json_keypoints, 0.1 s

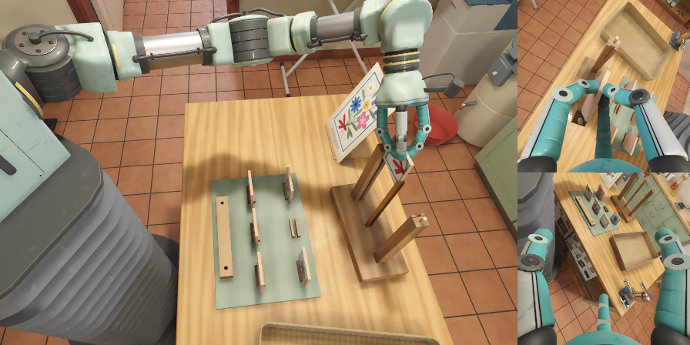R 329 -236 373, 24 80 -55, 96 -27 3, 142, tips 0 -82 147, 71 41 147, -71 41 147. L 639 445 313, 44 -50 -75, 0 -83 55, 2, tips 0 6 146, 13 -8 147, -6 -3 146. Base. Camera 565 -2 802, -25 48 -84, 88 48 1
{"right": {"points": [300.6, -332.0, 439.0, 251.4, -214.0, 371.0, 407.4, -257.9, 375.1], "thumb": [0.0, -81.8, 146.7], "index": [70.7, 40.8, 146.7], "middle": [-70.7, 40.8, 146.7]}, "left": {"points": [586.7, 504.8, 402.7, 639.0, 435.7, 318.9, 639.1, 453.9, 306.8], "thumb": [0.0, 5.5, 145.9], "index": [12.5, -7.7, 146.8], "middle": [-5.6, -3.4, 145.7]}, "base": [0.0, 0.0, 0.000]}

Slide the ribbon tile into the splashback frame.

{"right": {"points": [300.5, -332.0, 438.9, 251.3, -214.0, 371.0, 407.3, -257.9, 375.2]}, "left": {"points": [584.9, 500.0, 394.7, 640.0, 436.5, 308.4, 639.5, 453.5, 298.0], "thumb": [0.0, -3.5, 140.9], "index": [-1.5, 1.3, 138.8], "middle": [5.4, 3.6, 138.7]}, "base": [0.1, 0.3, -0.001]}
